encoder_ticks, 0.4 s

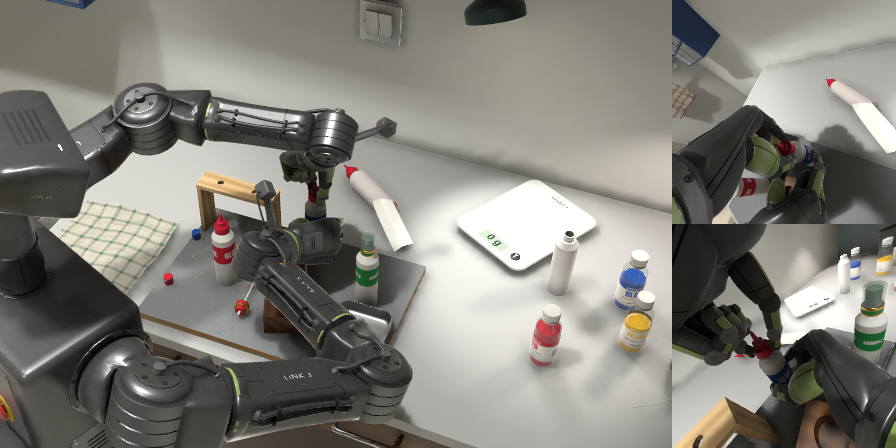R joints 69 24 -85 110 7 -80 151, 560 20 90, 56 64 -53, 75 -66 0, 19, tips 15 22 124, 15 68 125, 6 45 63, -10 43 56, -22 42 51. L joints 102 -4 -96 57 74 -113 124, 563 24 155, 1 0 -100, -35 -94 0, 10, tips 16 -29 124, 15 -63 125, 6 -45 62, -10 -43 56, -22 -42 51. Torso joints 272. Base. Camera -291 -846 1187, 53 51 -67, 69 -72 0
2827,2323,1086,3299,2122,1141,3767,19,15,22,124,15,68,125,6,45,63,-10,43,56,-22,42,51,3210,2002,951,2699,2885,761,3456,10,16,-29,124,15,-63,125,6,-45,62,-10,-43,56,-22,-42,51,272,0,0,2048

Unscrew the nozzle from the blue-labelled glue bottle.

2826,2323,1086,3298,2123,1141,3767,4,17,42,119,18,51,120,6,45,63,-10,42,56,-22,42,50,3207,1997,950,2690,2882,765,3452,15,16,-24,124,15,-68,125,6,-45,62,-10,-43,56,-21,-41,51,272,0,0,2048
